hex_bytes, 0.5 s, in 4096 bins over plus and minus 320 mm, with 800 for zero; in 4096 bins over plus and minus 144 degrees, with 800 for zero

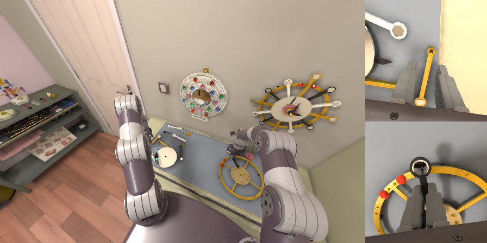R 329 730 406, 1 100 -1, 95 0 31, 9. L -251 727 519, -1 100 0, -80 -1 59, 30. Base. Camera 1607, 0 71 71, 100 0 0

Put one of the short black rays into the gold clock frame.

81080A8678058087FAFFF79981F89F8077FC800AEC800800800
